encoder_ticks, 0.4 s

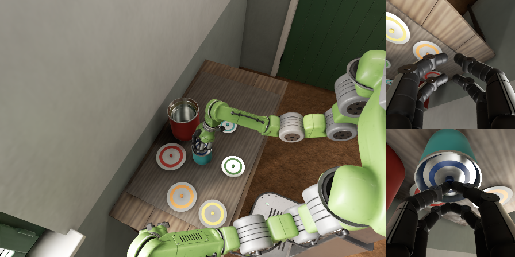R joints -18 -7 66 51 48 -112 -82, 565 7 127, 24 28 -93, -75 66 0, 0, tips 18 -7 146, 18 8 147, -18 5 145, -18 -5 145. L joints 38 6 81 30 141 151 -48, 521 421 244, 25 -28 -93, 75 67 0, 8, tips 18 12 146, 18 -12 147, -18 -11 146, -18 11 146. Torso joints 772. Base. Camera 281 491 1167, 29 -46 -84, -90 -44 -6
1848,1973,2800,2630,2590,775,1112,0,18,-7,146,18,8,147,-18,5,145,-18,-5,145,2479,2122,2970,2390,3656,3768,1499,8,18,12,146,18,-12,147,-18,-11,146,-18,11,146,772,0,0,2048

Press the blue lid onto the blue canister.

1850,1977,2792,2627,2587,783,1105,0,18,18,131,18,-29,122,-18,-26,124,-18,26,124,2478,2124,2967,2390,3656,3766,1501,8,18,12,147,18,-12,147,-18,-12,146,-18,12,146,772,0,0,2048
